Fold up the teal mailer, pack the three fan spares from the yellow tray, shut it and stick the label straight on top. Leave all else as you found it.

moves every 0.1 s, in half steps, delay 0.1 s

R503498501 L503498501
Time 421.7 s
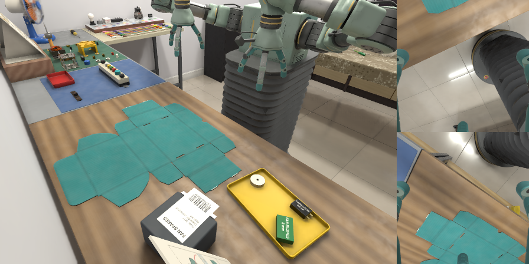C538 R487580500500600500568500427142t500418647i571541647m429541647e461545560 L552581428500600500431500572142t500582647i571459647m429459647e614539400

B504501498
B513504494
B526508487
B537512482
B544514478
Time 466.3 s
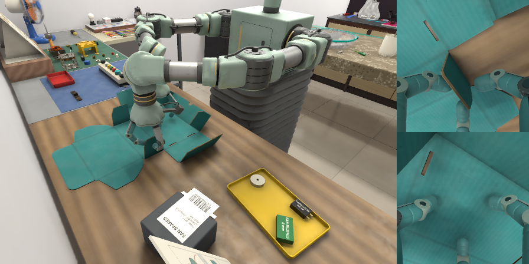C538 R465627438500600501563501422074t500455647i539522646m461523646e452563507 L465621388500600500563500423029t500524633i519489633m480489633e536561393

R501520502 L501498504t500496500i496502500m504502500
R501518502 Lt500496500i496502500m504502500
R500522504i500501501 Lt500496500i496503500m504503500
R500528504m500500501 Lt500496500i496503500m504503500
R500532504 Lt500496500i496503500m504503500
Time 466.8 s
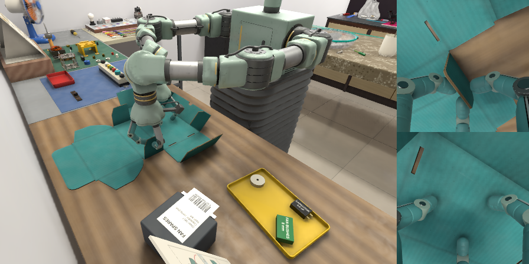C538 R466629437500600500563500422074t500455647i539522646m461522646e453565506 L466620388500600499563500423016t500518633i513493633m486492633e536561393

R500534504 Lt500495500i495502500m505502500
Lt500495500i495502500m505502500
Rm499501502 Lt500495500i495502500m505502500
Ri500502502 L500498500t500500499i495503500m505503500
L503496503t500498498i497503497m502502497
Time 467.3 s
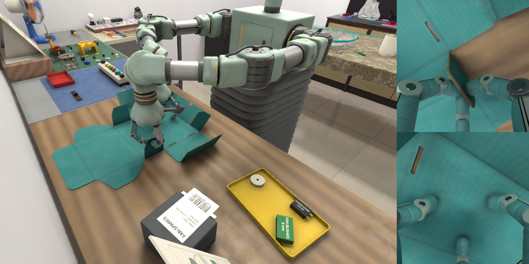C538 R466629437500600500563500422074t500455646i539521646m461522646e453565506 L466620389500600499563500423004t500512633i507495634m492495633e536562393

Rt500501501i500503502 L507494506499500503500t500495496i494504494m505504494
L513490512497500503500t500492495i492505491m508505492
L520484518496500506500
L527482526494500507500i492506493m509505494
Ri499503502m498501502 L534484532493500509500
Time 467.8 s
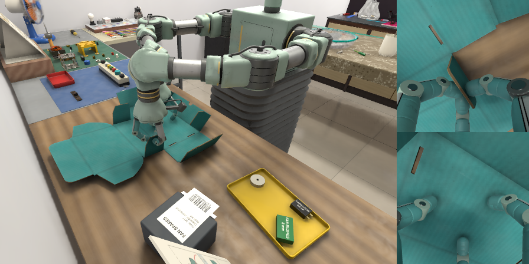C538 R466629437500600499563500422074t500455647i539522646m462522646e453565506 L467619390498600498563500423001t500511633i505496632m493496632e539561390

Ri499504502 L538490537493500509500t500493495
Rm498502502 L541494540493500509500
Ri499504502 L539502539495500509500
Rt500501500 L535506536494500507500
L525508525m508505494
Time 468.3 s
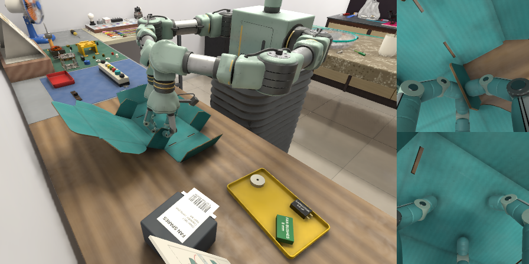C538 R466629437500600499563499422073t500455647i539522646m462522646e453565506 L474617397490599492563500422001t500511633i505496632m494496632e548561383

Ri499505502
Rm497502502 L507502506
hold
hold
L510506509t500491494i490507491m511506492
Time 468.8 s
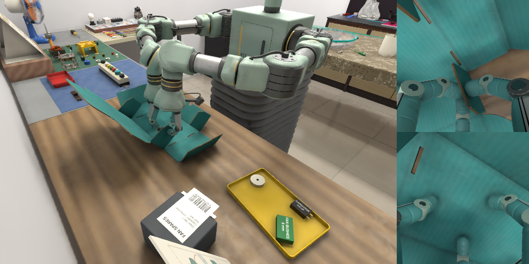C538 R466629437501600499563499422073t500455646i539522646m462522647e453565506 L477618400488599490563500422001t500511633i505496632m494496632e550562381

L517512517t500485489i483511482m518511483
L525522527498500501500t500480483i477514473m524514474
Ri499506503 L531528529497500503500t500480483
R500530504 L530534527496500506500t500480483i477515473
R500524504i499506502m496503501 L527536524495500504500
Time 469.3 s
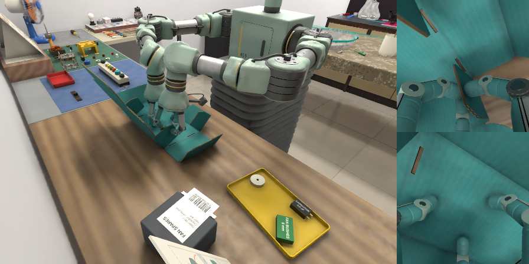C538 R466629437501600499563499422073t500455647i539522647m462522647e452565506 L480620403486598489563500423000t500510632i504496632m494496632e552563380

R501518504 L517530517
R501512504 L511524511500500500500m524515473
R501506502 L507522506
R501502502i500506501 L506526504
R501500502 L503528503501502497500
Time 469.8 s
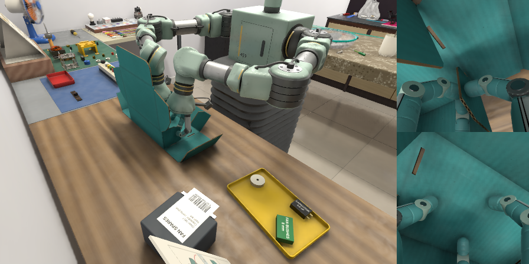C538 R465629437501600500563499422073t500456647i538523647m461523647e452565506 L483624406483598486564500423000t500510632i504496632m494496632e554567378

Rt500499500i501505500 L500528500
Ri502503500m498501501 L500528500
Rm499500500
R500502500
Ri501500500m500499500
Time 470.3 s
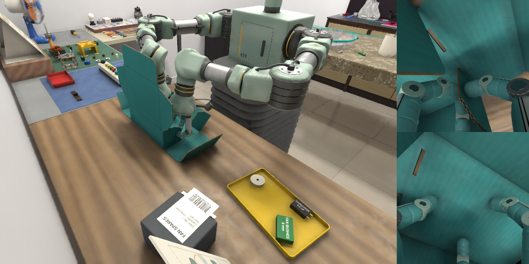C538 R466628437500600500563500422077t500455647i538527648m459524648e453565506 L483625406482597486563501423000t500510631i504496632m494496631e554567378

Ri501499500m501499500
R500498500i501498499
R498484501i501497499m502499499
R497464503i501497499
R493438516i500498500
R490420530
R488412546
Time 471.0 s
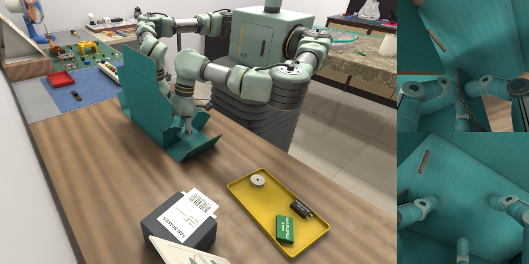C538 R465624438500600500563500422075t500455647i540523647m461522647e453562507 L483626406482597486563501423000t500511631i504496631m494496631e554567378

R490414556
R491420564500500500500
R493426565499500498500
R500442549493506488500
R505460528488514475500
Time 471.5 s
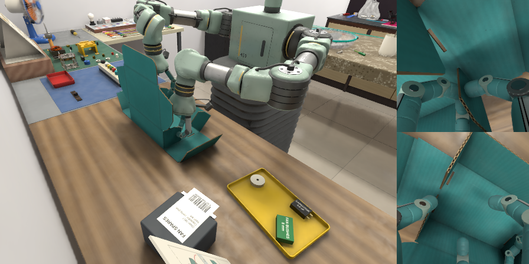C538 R463606450500600500563500422074t500455647i539523647m461522647e450550519 L483626406482597486563501423000t500511631i504496631m494496631e554567378

R508474514484520465500e485526549
R507480508483522462500e486532546
R507480508481520462500e487538548
R507482508480520460500
R506482510480520460500
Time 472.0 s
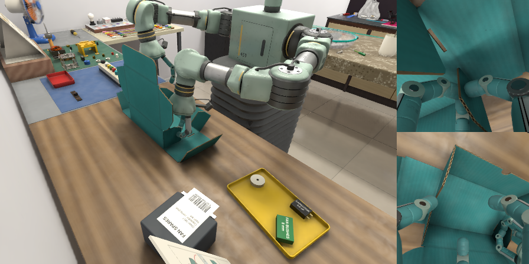C538 R465599454521597487550478416074t500455647i539523647m461522647e447554530 L483626406482597486563501423000t500511631i504496631m494496631e554567378

R504482511480522460500
R504482511481522462500
R505484513481522462500
R505486513481520462500
R503486514481520462500
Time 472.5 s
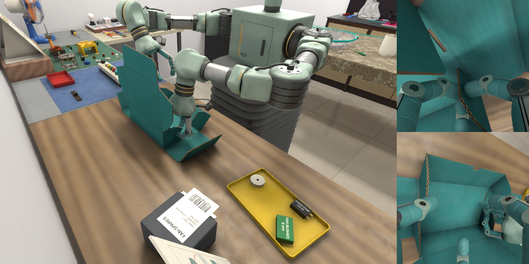C538 R467595456544584468526454415074t500455647i539523647m461522647e445565542 L483626406482597486563501423000t500511631i504496631m494496631e554567378

R503488514481520462500
R504488516481520462500
R504490516481520462500
R504492516481520462500
R502500516481522462500
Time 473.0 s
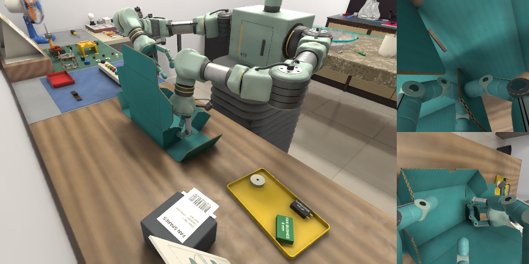C538 R469591459559563449498438421074t500455647i539523647m461522647e447577554 L483626406482597486563501423000t500511631i504496631m494496631e554567378

R500508515482522460500
R494516513480522460500
R489522511480520460500
R487526510481520462500
R487528510482520464500
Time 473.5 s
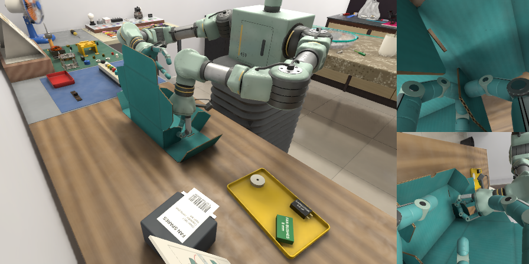C538 R468592461564536432467433434074t500455647i539523647m461522647e452589566 L483626406482597486563501423000t500511631i504496631m494496631e554567378

R490524506488514475500
R494520502
R499510498499502496500
hold
hold
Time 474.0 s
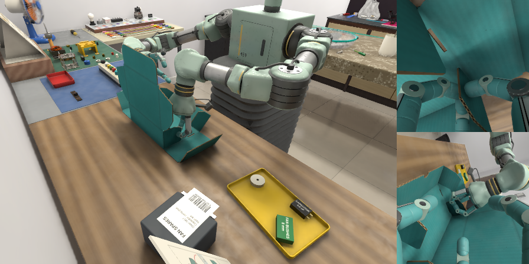C538 R466597463562520424451434443074t500455647i539523647m461522647e456597571 L483626406482597486563501423000t500511631i504496631m494496631e554567378

R500500500500500500500
hold
hold
R507518502
R511534502
R508538499
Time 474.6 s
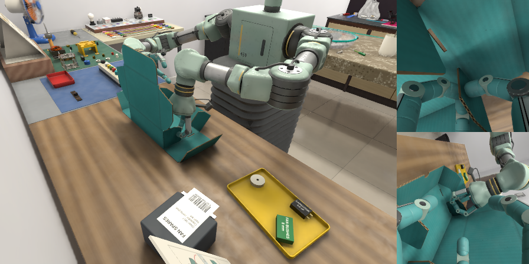C538 R466598463562519424450434443074t500455647i539523647m461522647e456598572 L483626406482597486563501423000t500511631i504496631m494496631e554567378

R498526494
R489510487
R483502483
R477496481
R474498478
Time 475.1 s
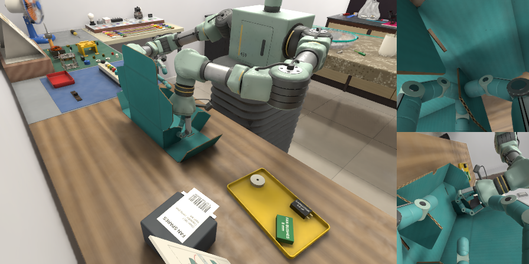C538 R466603462562519424450434443074t500455647i539523647m461522647e457600570 L483626406482597486563501423000t500511631i504496631m494496631e554567378

R471500475
R469504471
R467508470501502497500
R467510470503502497500
R467514470506504493500
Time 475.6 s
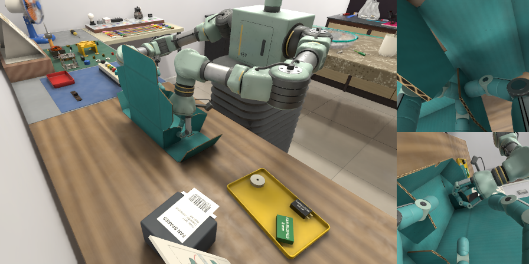C538 R460603457562519424450435443074t500456647i539523647m461522647e455600563 L483626406482597486563501423000t500511631i504496631m494496631e554567378

R470516473509504490500
R473518476509504490500
R479516480509502490500t500498500
R483516483510504487500
R487516488511504485500t500498500
